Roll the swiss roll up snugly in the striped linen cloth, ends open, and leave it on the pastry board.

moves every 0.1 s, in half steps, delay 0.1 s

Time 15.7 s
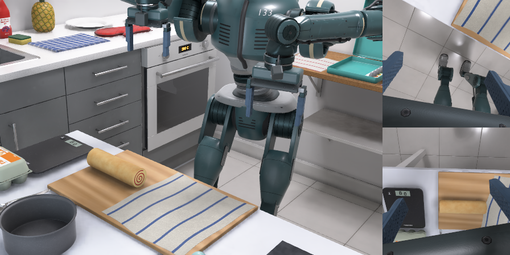C523 R469592607501600500591499458110e427550667 L552610523500600501410500543110e620555554

hold
B504502496
B514507486
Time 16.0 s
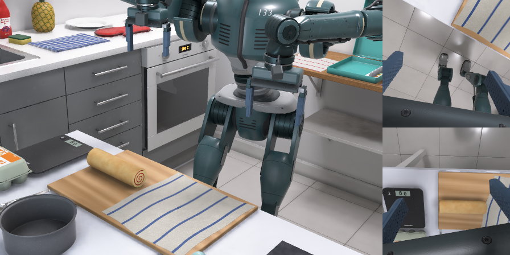C523 R469592607501600500591499458110e427550667 L551610522500600500410500543110e619555553

B527513473
B540519461
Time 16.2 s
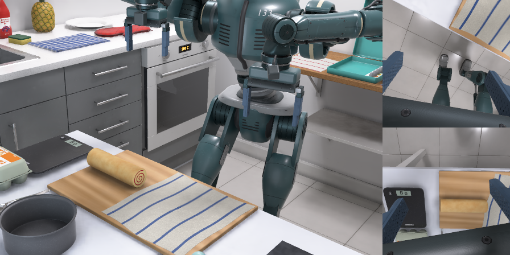C523 R467592605500600500589499454110e427550666 L547610518500600500411500546110e616555546

B549523452
B555525447
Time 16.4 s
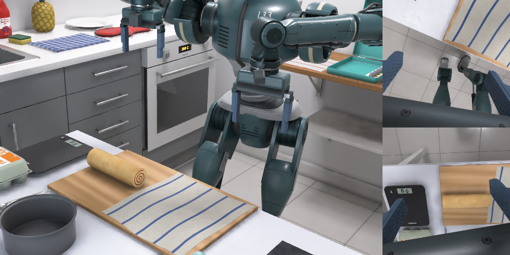C523 R464592601500600500587499450110e428550665 L540610510500600500414500550110e612555539

B555524446
B551523450
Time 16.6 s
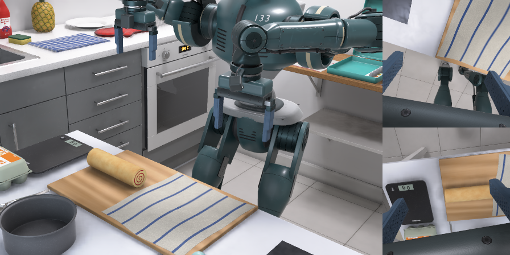C523 R458592594500600500581499442110e428550661 L524610496501600501419500559110e597555514

B543520457
B532515468
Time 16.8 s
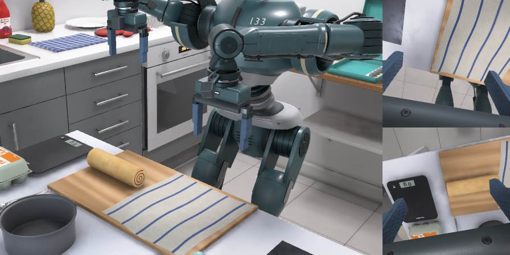C523 R455592591501600500578499438110e428550660 L515611489501600501422500563110e591555507

B519509481
hold
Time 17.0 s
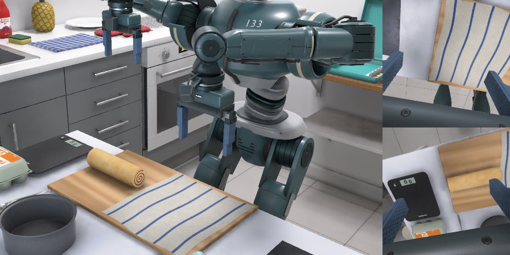C523 R452592588501600500575499434110e429550658 L508611484501600501425500566110e583555497

hold
hold
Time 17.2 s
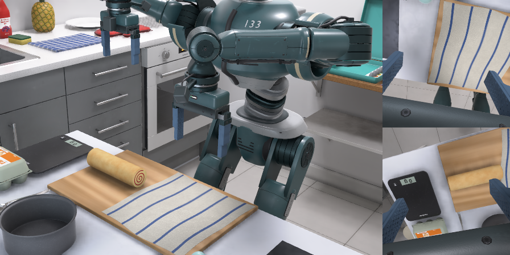C523 R451592588501600500575499434110e429550658 L507611484501600501425500567110e581555495

hold
hold
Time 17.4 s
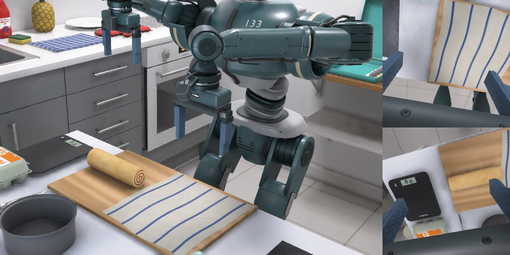C523 R452592588501600500575499434110e429550658 L508610484501600500425500566110e581555495

hold
hold
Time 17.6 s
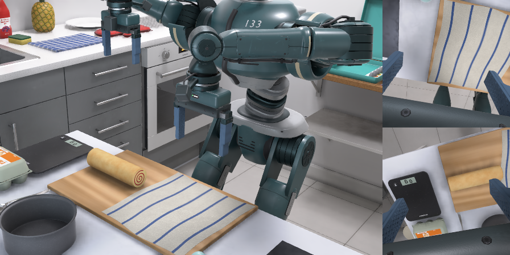C523 R452592588501600500575499434110e429550658 L508610484501600500425500566110e581555495

R500536478500528500496 L524528524500500500490
R499572455500558500492 L546558546500500500480
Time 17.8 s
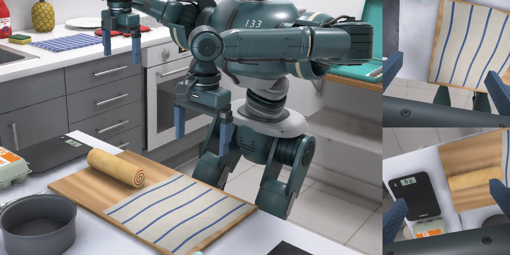C523 R452592588500600499574499433110e429550658 L508611485500600500425500566110e581555495

R499590446500570500500 L559574557
R499588446500570500497e494508449 L557572558500500500482
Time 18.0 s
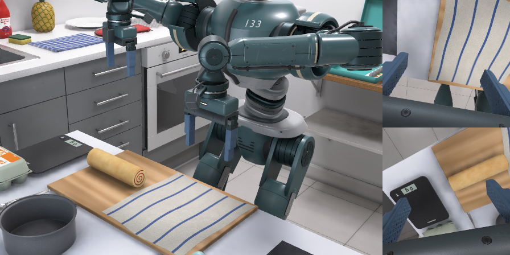C523 R451604581500600500550500413102e427552651 L515620492501600500425500566090e590559494

R499588446498570501500 L555572559
R498588445498572501496 L556572556500498500489
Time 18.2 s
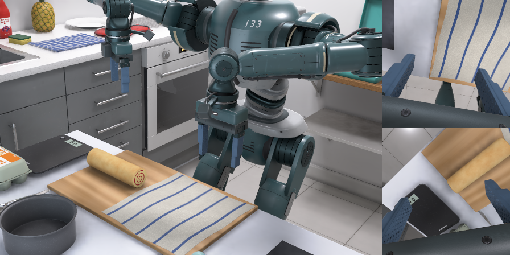C523 R451611577500600500532500405099e427553648 L520625497500600500425500566080e593560494

R499588446498572501500 L558572556e544524502
R499588446500570500496 L557572558500500500489e542522503
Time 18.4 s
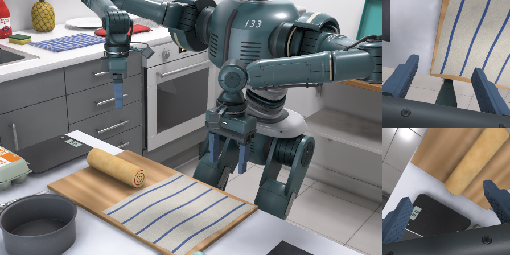C523 R451622570500600500500500400095e426556639 L527635504500600500425501566070e600564494

R499588446498570501500 L557570558
R498588445498570501496 L557570558502500499488
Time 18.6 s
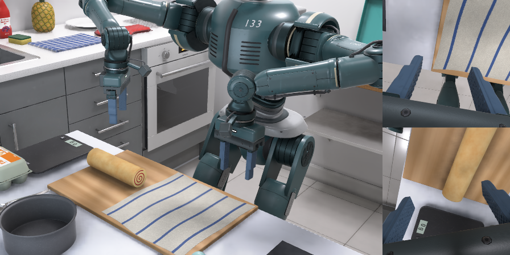C523 R451632564500600501475501403091e427559631 L533643510500600499425501566060e604567494

R498588445498572501500 L556570556
R498582449497566499500 L553566554
